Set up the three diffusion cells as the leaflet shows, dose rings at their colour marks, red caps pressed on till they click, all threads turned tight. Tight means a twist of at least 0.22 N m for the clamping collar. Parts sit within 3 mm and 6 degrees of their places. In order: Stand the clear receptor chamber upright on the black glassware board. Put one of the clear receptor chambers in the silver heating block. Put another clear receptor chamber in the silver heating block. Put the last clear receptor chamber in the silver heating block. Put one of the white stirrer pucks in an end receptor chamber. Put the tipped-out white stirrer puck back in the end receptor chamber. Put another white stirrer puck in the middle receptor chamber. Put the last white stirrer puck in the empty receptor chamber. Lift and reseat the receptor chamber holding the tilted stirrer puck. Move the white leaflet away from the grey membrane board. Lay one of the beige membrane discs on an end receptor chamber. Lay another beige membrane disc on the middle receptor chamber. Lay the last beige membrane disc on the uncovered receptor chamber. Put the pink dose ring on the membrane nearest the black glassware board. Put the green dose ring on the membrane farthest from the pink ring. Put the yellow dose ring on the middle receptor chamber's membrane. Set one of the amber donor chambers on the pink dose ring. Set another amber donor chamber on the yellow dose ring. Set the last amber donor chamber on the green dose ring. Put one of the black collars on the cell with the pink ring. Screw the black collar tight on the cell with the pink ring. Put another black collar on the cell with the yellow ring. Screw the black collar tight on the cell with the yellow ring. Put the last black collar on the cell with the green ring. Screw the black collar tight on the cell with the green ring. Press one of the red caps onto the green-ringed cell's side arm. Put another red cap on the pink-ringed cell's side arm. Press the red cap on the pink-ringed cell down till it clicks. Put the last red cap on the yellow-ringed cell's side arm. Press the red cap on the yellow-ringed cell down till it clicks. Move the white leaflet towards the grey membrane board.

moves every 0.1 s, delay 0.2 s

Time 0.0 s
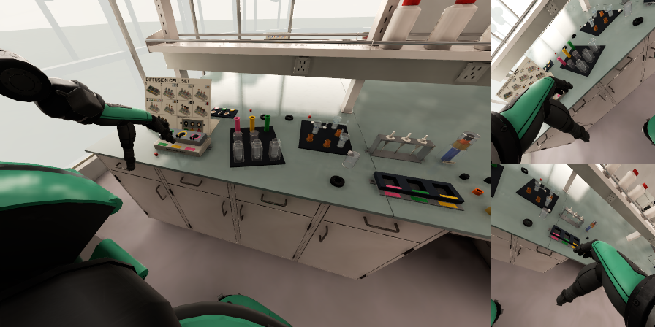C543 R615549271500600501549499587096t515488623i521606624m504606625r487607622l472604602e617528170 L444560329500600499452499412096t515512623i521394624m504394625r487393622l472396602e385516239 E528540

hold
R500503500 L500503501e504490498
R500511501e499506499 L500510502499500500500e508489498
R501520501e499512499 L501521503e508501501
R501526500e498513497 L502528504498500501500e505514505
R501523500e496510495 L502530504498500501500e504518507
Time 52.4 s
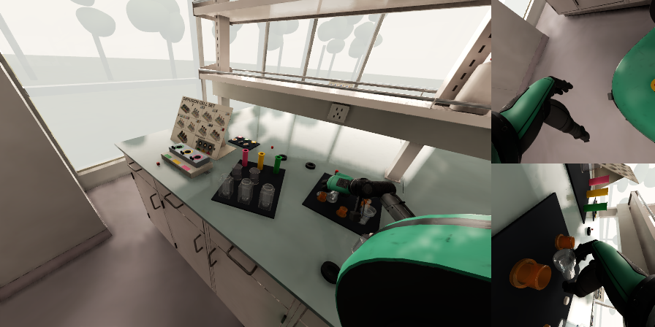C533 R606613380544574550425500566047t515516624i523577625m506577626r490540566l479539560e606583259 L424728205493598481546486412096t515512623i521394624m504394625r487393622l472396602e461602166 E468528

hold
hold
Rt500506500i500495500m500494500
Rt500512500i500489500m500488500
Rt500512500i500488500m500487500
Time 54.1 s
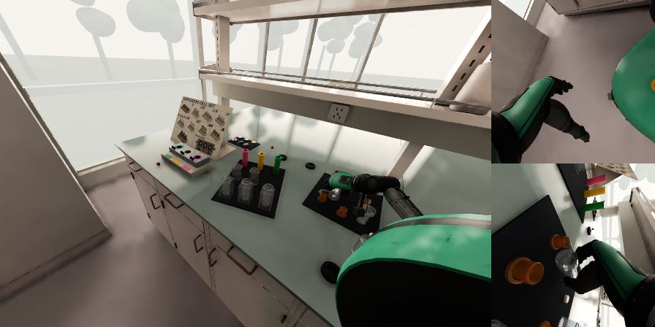C533 R606609380538582542425500567024t515526624i524565625m506565625r490540560l479540554e608580263 L424728205493598481546486412096t515512623i521394624m504394625r487393622l472396602e461602166 E468528

R500494505487506512500i499496499r500501498l500501498
R500496504489510511500
R500497504490513510500r500501498l500501499
R500498504491514510500
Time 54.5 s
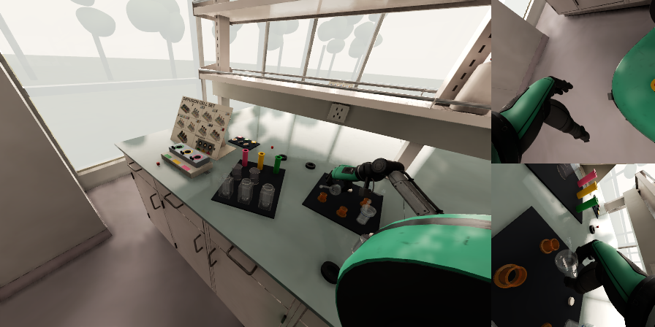C533 R606607381524594524431500572024t515526624i523565625m506565625r490541557l479541552e610575272 L424728205493598481546486412096t515512623i521394624m504394625r487393622l472396602e461602166 E468528

R500498504491514511500
R501498504492514511500i500496499r499502499
R501497504493514511500
R501498503494514512500
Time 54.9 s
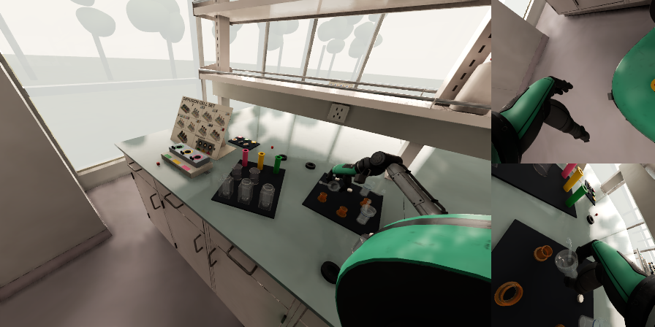C533 R606607382514599509445500583024t515526624i523565625m506565625r490541556l478542551e610573276 L424728205493598481546486412096t515512623i521394624m504394625r487393622l472396602e461602166 E468528

R501498503494514512500
R501499503495515512500
R501499503495515512500
R501499502496514513500e500500502
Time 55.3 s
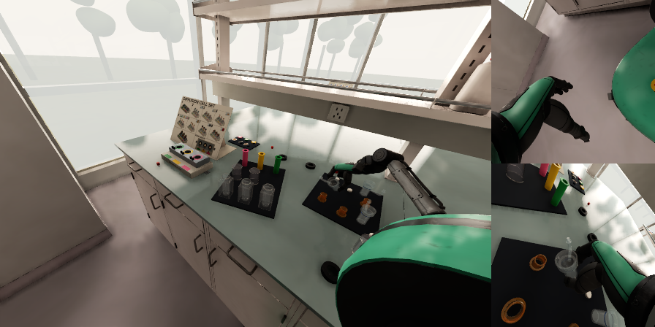C533 R606606383496600499465500594024t515526624i524565625m506565625r490543556l478542551e609572280 L424728205493598481546486412096t515512623i521394624m504394625r487393622l472396602e461602166 E468528

R502499502497514513500
R502499501498514513500
R502499501498514514500
R501499501499514514500
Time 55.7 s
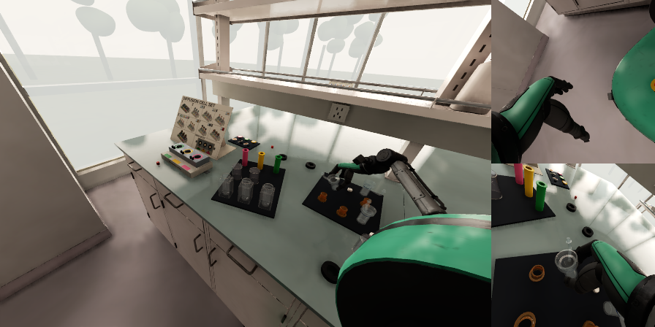C533 R606606384477597497485500599024t515526624i524565625m506565625r490543556l478542551e608573280 L424728205493598481546486412096t515512623i521394624m504394625r487393622l472396602e461602165 E468528

R501500501499514513500
R501500500500515513500
R502500500501515514500
R502502499502514514500
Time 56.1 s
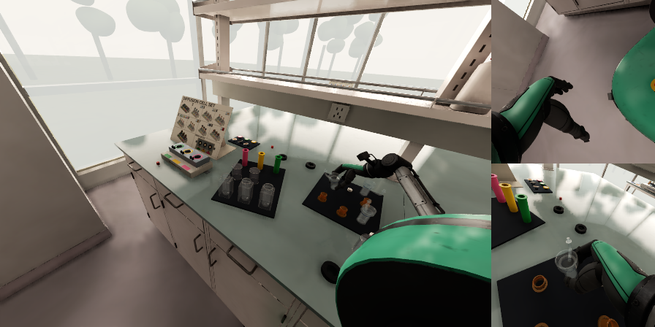C533 R605605384458591502506500600024t515526624i524565625m506565625r490543556l478542551e606577278 L424728205493598481546486412096t515512623i521394624m504394625r487393622l472396602e461602165 E468528

R501503499502514513500
R501505499503514513500
R500507499503515512500
R500509499503512509500
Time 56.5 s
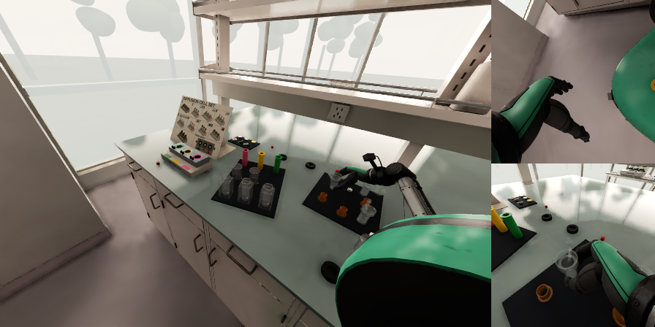C533 R605606385444582514524500597024t515526624i524565625m506565625r490543556l478542551e604581275 L424728205493598481546486412096t515512623i521394624m504394625r487393622l472396602e461602165 E468528

R500510500502506505500
R500509500
R500506500
R500503500
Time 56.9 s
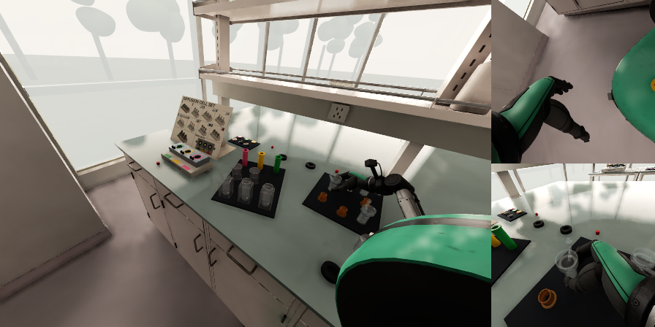C533 R605610385438575525537500593024t515526624i524565625m506565625r490543556l478542551e600587271 L424728205493598481546486412096t515512623i521394624m504394625r487393622l472396602e461602165 E468528

hold
hold
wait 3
R500500500499501500500
R500502500498501501500
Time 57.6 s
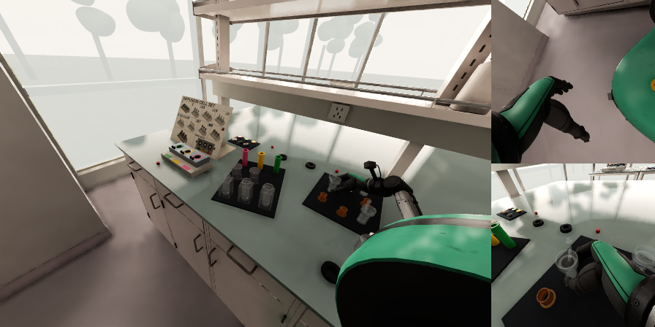C533 R605611385438575524537500593024t515526624i524565625m506565625r490543556l478542551e599588271 L424728205493598481546486412096t515512623i521394624m504394625r487393622l472396602e461602165 E468528

R500504500
R500505500
R500504500
R500503500
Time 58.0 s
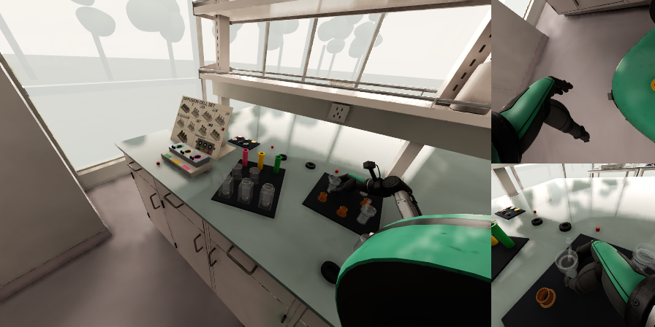C533 R605612385438575524538502593024t515526624i524565625m506565625r490543556l478542551e599588272 L424728205493598481546486412096t515512623i521394624m504394625r487393622l472396602e461602165 E468528

R500503500
R500503500
R500503500
R500503500
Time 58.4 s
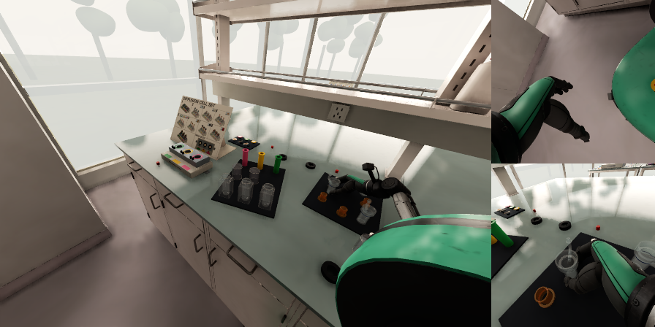C533 R605614385438575524538502593024t515526624i524565625m506565625r490543556l478542551e599588272 L424728205493598481546486412096t515512623i521394624m504394625r487393622l472396602e461602165 E468528

hold
R500500500t500516496i499495499
hold
R500500500
hold
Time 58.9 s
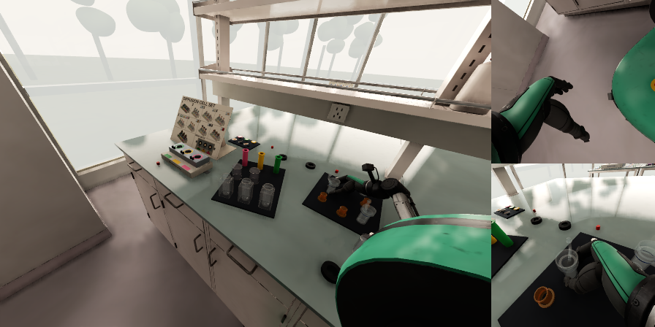C533 R606614385438575524538502593024t515526624i523565625m506565625r490543556l478542551e599588272 L424728205493598481546486412096t515512623i521394624m504394625r487393622l472396602e461602165 E468528

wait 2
Rt500509498i500497499m500495498
Rt500502500i500499500m500499500
Rt500499500i500501500m500501500
Rt500499500i500502500m500501500
Rt500498500i500502500m500502500
Rt500498500i500503500m500503500
Rt500493500i500508500m500509500r500498502l500499502
Rt500490500i500511500m500515500r500499504l501498503
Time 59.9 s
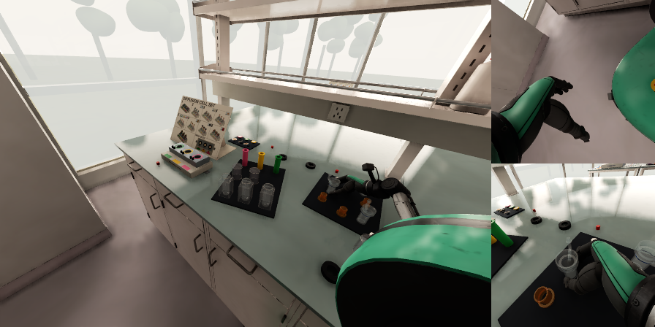C533 R605614385438575524538502593028t515524624i523567625m506567626r490543556l478542551e599588272 L424728205493598481546486412096t515512623i521394624m504394625r487393622l472396602e461602165 E468528

Rt500493500i500509500m500514499r500497505l501497504
Rm500510499r500499506l501499504
Rm500502500l500500504
Rm500497501r500501503
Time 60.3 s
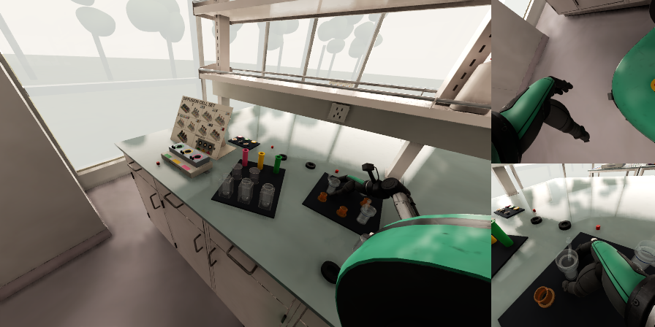C533 R605614385438575524538502593051t515515624i523578625m506582625r490540561l479539555e599588272 L424728205493598481546486412096t515512623i521394624m504394625r487393622l472396602e461602165 E468528

R501499499m500495501r500500502l500500502
R504498498m500496500r500500502
R507497497
R510495496
